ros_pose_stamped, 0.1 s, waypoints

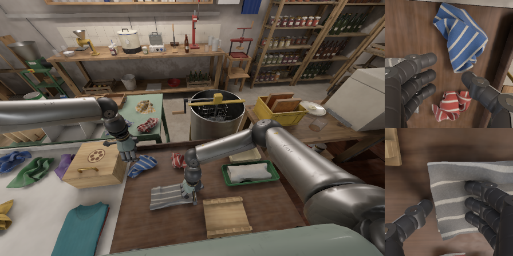R 369 -31 18, 0 2 -100, -10 99 2, 41, tips 0 -30 145, 23 28 146, 0 28 146, -23 28 146. L 530 259 190, -1 0 -100, 100 0 -1, 32, tips 0 26 145, 23 -24 147, 0 -24 147, -23 -24 147. Base. Camera 135 -8 780, 68 -8 -73, -11 -99 0
right_pose: {position: {x: 0.3693, y: -0.0310, z: 0.0181}, orientation: {x: 0.050, y: -0.999, z: -0.012, w: 0.001}}
right_gripper: {position: 0.0406}
right_thumb: {thumb_x: 0.0000, thumb_y: -0.0301, thumb_z: 0.1446}
right_index: {index_x: 0.0230, index_y: 0.0281, index_z: 0.1462}
right_middle: {middle_x: 0.0000, middle_y: 0.0282, middle_z: 0.1463}
right_ring: {ring_x: -0.0230, ring_y: 0.0282, ring_z: 0.1463}
left_pose: {position: {x: 0.5302, y: 0.2585, z: 0.1902}, orientation: {x: -0.706, y: -0.708, z: 0.003, w: 0.002}}
left_gripper: {position: 0.0320}
left_thumb: {thumb_x: 0.0000, thumb_y: 0.0256, thumb_z: 0.1450}
left_index: {index_x: 0.0230, index_y: -0.0237, index_z: 0.1467}
left_middle: {middle_x: 0.0000, middle_y: -0.0241, middle_z: 0.1468}
left_ring: {ring_x: -0.0230, ring_y: -0.0239, ring_z: 0.1468}
base: {forward: 0.0000, left: 0.0000, turn_left: 0.000}

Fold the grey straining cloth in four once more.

right_pose: {position: {x: 0.3685, y: -0.0281, z: 0.0154}, orientation: {x: 0.050, y: -0.999, z: -0.012, w: 0.003}}
right_gripper: {position: 0.0272}
right_thumb: {thumb_x: 0.0000, thumb_y: -0.0191, thumb_z: 0.1416}
right_index: {index_x: 0.0230, index_y: 0.0231, index_z: 0.1452}
right_middle: {middle_x: 0.0000, middle_y: 0.0232, middle_z: 0.1453}
right_ring: {ring_x: -0.0230, ring_y: 0.0232, ring_z: 0.1453}
left_pose: {position: {x: 0.5295, y: 0.2584, z: 0.1896}, orientation: {x: -0.706, y: -0.708, z: 0.003, w: 0.002}}
left_gripper: {position: 0.0319}
left_thumb: {thumb_x: 0.0000, thumb_y: 0.0260, thumb_z: 0.1449}
left_index: {index_x: 0.0230, index_y: -0.0238, index_z: 0.1466}
left_middle: {middle_x: 0.0000, middle_y: -0.0242, middle_z: 0.1467}
left_ring: {ring_x: -0.0230, ring_y: -0.0240, ring_z: 0.1468}
